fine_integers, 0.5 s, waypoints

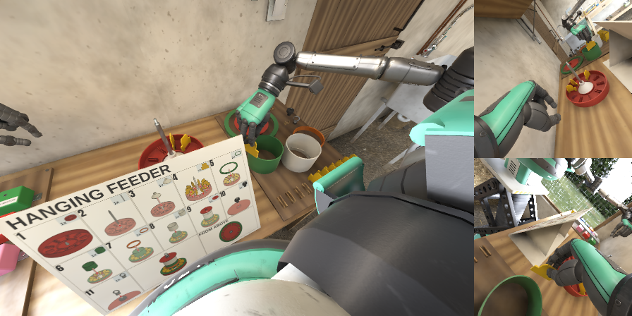R 341 -258 170, -4 10 -99, -27 96 11, 0, tips 15 40 124, 23 54 125, 5 54 125, -10 42 56, -22 42 51. L 558 230 240, 6 -33 -94, -16 93 -34, 5, tips 15 -33 125, 16 -61 126, 6 -44 75, -10 -40 66, -22 -39 60. Base. Head -31 50. Camera 89 -40 517, 50 -33 -80, -52 -85 3
34110,-25769,17049,4322,-30776,-1653,0,1458,4027,12384,2327,5367,12527,504,5409,12481,-983,4187,5621,-2196,4161,5083,55786,23020,23968,-2691,30496,-5340,467,1459,-3281,12457,1558,-6123,12560,583,-4374,7460,-1002,-4012,6634,-2163,-3904,5986,0,0,0,-5487,8781

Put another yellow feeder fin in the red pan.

40516,-15728,15302,4390,-30860,-1674,0,1721,6046,11562,2094,4261,12054,500,4503,12028,-994,4185,5619,-2163,4162,5071,55776,23025,23965,-2701,30517,-5341,442,1473,-3287,12445,1515,-6146,12526,617,-4388,7397,-966,-4041,6506,-2147,-3903,5988,8,10,1,-5484,8779
